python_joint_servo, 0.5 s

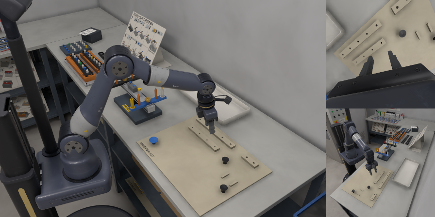R joints 7 39 69 1 63 -2, 612 -61 137, 16 0 -99, -9 -100 -1, 44. Torso joints 486. Camera 144 -961 972, 23 77 -59, 95 -30 -3
arm.servo_j([0.117, 0.689, 1.198, 0.018, 1.092, -0.030])
arm.gripper.move(0.044)
torso.move(0.486)

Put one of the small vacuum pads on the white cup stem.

arm.servo_j([0.276, 0.877, 1.049, 0.036, 1.057, -0.199])
